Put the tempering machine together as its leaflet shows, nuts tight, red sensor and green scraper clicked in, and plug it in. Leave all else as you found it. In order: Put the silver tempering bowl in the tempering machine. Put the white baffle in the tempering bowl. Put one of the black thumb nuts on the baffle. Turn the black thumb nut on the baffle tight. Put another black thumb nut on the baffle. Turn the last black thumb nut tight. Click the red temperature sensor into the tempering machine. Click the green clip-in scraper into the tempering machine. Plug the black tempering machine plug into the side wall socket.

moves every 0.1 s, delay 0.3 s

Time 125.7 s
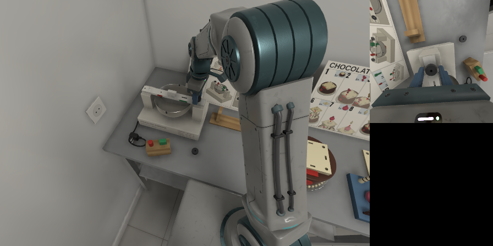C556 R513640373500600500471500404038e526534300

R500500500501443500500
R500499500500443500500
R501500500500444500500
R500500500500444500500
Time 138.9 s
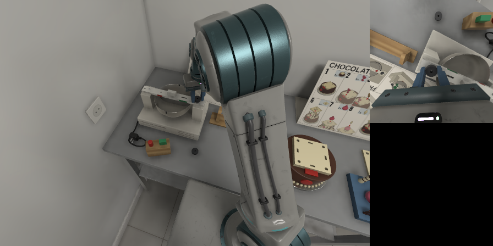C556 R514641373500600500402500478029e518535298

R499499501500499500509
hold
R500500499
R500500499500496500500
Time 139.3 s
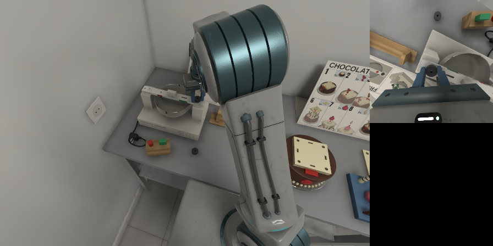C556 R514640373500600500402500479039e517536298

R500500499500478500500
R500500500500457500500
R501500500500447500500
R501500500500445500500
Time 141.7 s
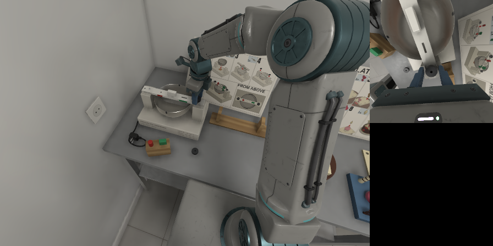C556 R513640373500600499539500592038e545534306

R501500500500445500500
R500500500500445500500
R500500499500445500500
R500501500500445500500
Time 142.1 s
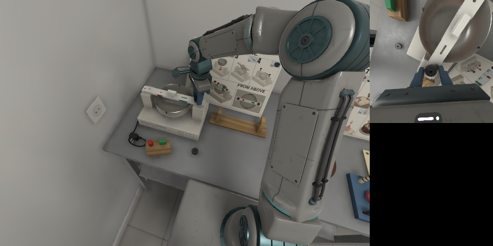C556 R514640373500600499460501591038e551536308

R500501500500445500500
R500500500500445501500
R500500500500445501500
R501500499500447500500
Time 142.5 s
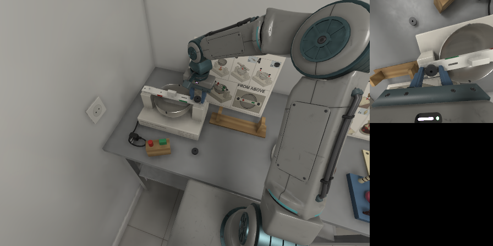C556 R513640373500600499406501533038e557538311

R500500500500457500500
R500500500500467500500e517512508
R500501499500472500500e528522514
R501502499500474500500e541538522
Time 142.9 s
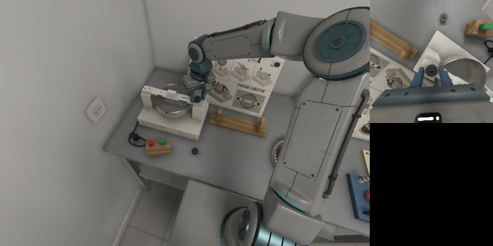C556 R513640373500600500410500457038e565542314

R501500501500484500500e532533518
hold
hold
R499500499500500500462
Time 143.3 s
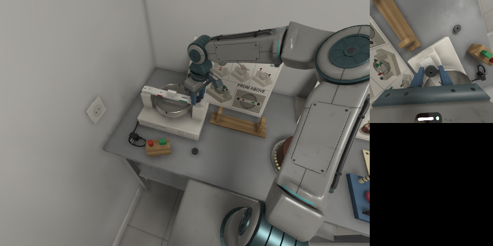C556 R513641373500600500434500425038e576552320

hold
hold
hold
R501500500500504500500
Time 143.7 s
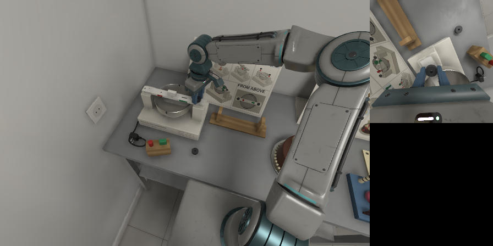C556 R513640373500600500436500423028e579556322

R501500500500523500500
R501500500500544500500
R501500500500554500500
R501500500500555500500
R500500500500555500500
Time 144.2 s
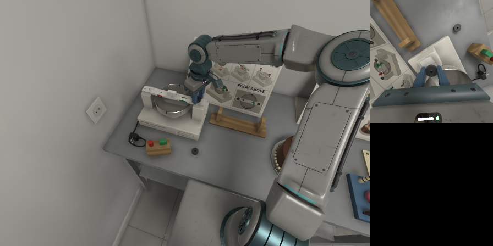C556 R513640373500600500426500433028e578554321

R500500500500556500500
R500500500500556500500e484488492
R500500500500555500500
R500500500500555500500
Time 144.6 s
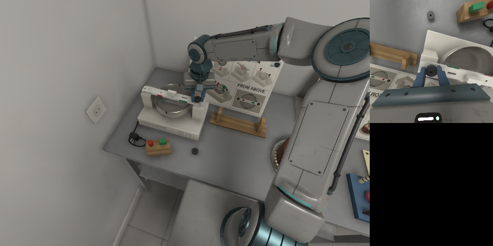C556 R513641373500600500400500506028e571547317

R500500500500555500500
R500500500500555500500
R500500500500555500500
R500499501500555500500
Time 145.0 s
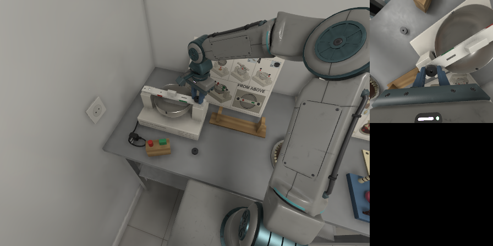C556 R513641373500600499437500577028e564542314

R500499501500555500500
R500499501500555500500
R500499501500555500500
R500499501500555500500
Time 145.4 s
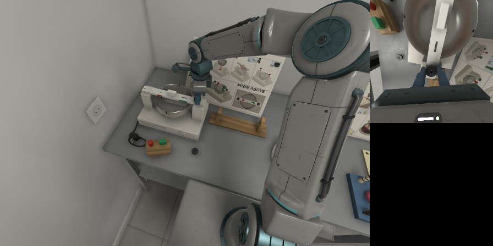C556 R514641373500600499513501599028e556538310

R499499501500555500500
R499499501500555500500
R499499501500555500500
R499499501500555500500
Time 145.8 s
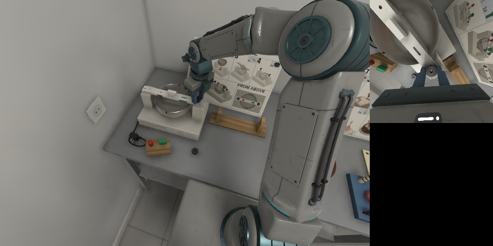C556 R514641373500600500581500559028e549535307

R499499501500555500500e490498497
R500499501500555500500
R500499501500555500500
R499499501500555501500
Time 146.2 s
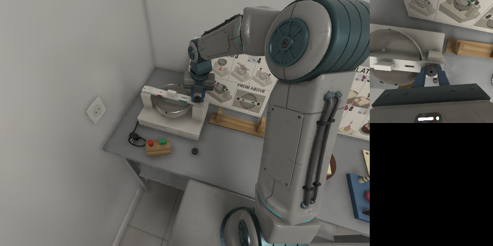C556 R514641373500600500598500481028e543534305

R499499501500555501500
R499499501500555500500
R499499501500555500500
R499499501500555500500
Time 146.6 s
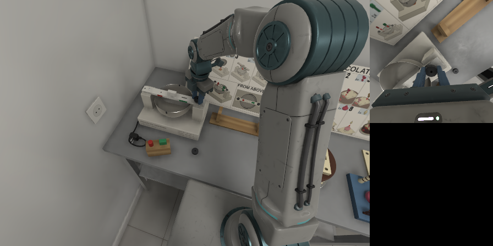C556 R514641373500600500554500416028e538534304

R499499501500555500500
R500499501500555500500
R500499500500555500500
R500499500500552500500
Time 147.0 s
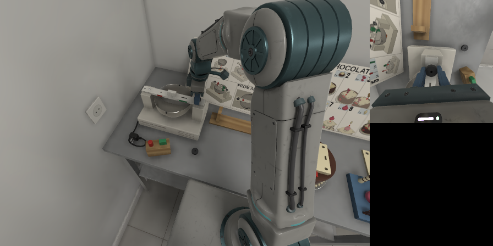C556 R514641373500600500476500403028e533534302

R500499499500549500500e482502495
R500499499500537500500e479503494
R499499499500519500500
hold
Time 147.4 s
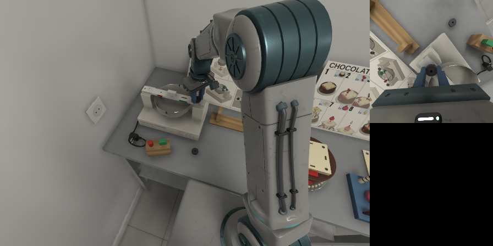C556 R514641373500600500415500448027e527534300

hold
hold
R499499499500503500514
hold
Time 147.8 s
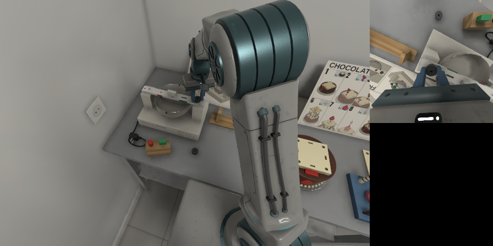C556 R514641373500600500403500476027e522535299

hold
hold
R501498500
R501487499
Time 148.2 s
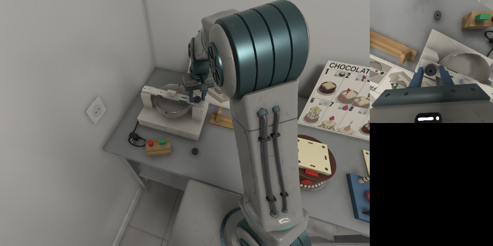C556 R513641373500600500402500478041e522534299

R500475499500497500509
R500468499500487500500
R500468497500477500506
R500481492500468500500
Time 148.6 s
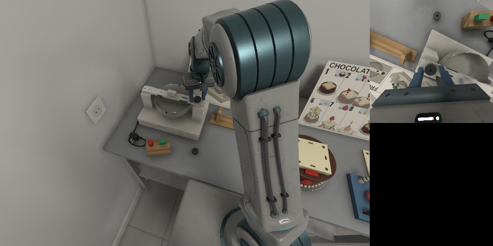C556 R514638373500600500402500479041e522534298

R500496485500463500500
R500507480500461500500
R500511478500460500500
R500512478500460500500
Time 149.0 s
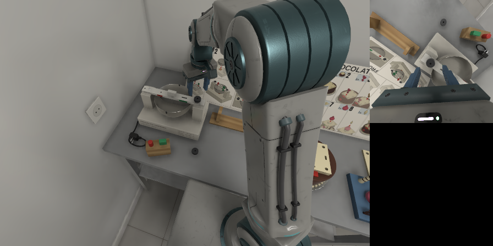C556 R513627372500600500413500450056e527530293

R499513478500460500500
R499513477500460499500
R499513477500460499500
R500512477500460500500
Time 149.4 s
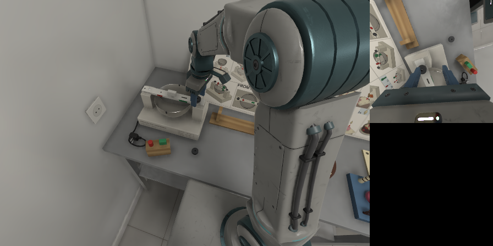C556 R513631363500600500455500410056e531527288

R500513478500460500500
R500512478500460500500
R499513478500460500500
R500514479500460500500
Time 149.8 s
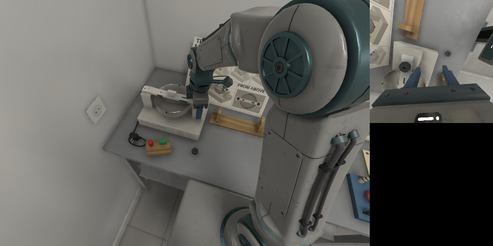C556 R513636353500600500514500401056e534525285

R500516480500460499500
R500519482500460499500
R499523485500460500500
R500526488499460500500
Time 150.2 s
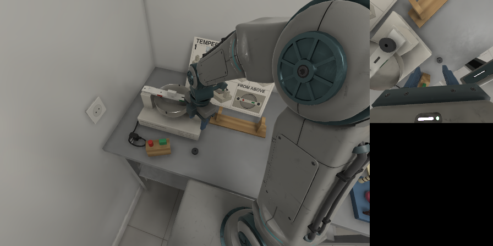C556 R513642344500600500567500426056e536524282

R500528490500461500500
R500531492500461500500
R500531493500462500500
R500527495500467500500
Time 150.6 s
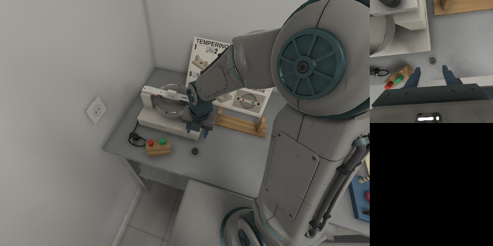C556 R513651337500600500597500476056e537525285

R500521496500474500500
R500515497500482500500
R500510498500488500500
R500505499
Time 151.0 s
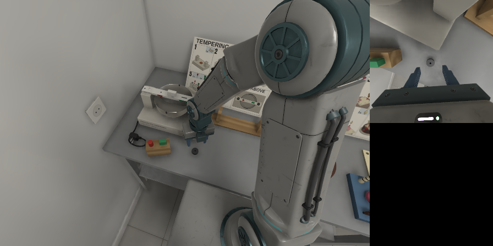C556 R513664334500600500595500530056e536529295

hold
R500499500501500500500
hold
hold
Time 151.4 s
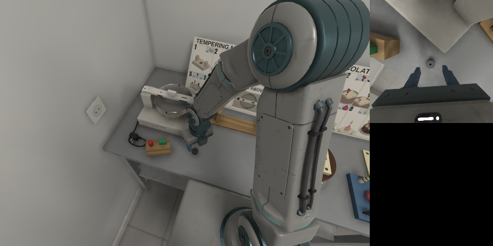C556 R513669333500600499588501548056e536532299

hold
R500511499
R498522499500500500494
R498525500
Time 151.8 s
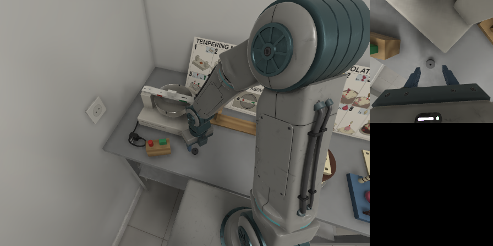C556 R513669333500600500587500548056e535531299

R498521500500500500496
R500517499
R500513500
R500507500
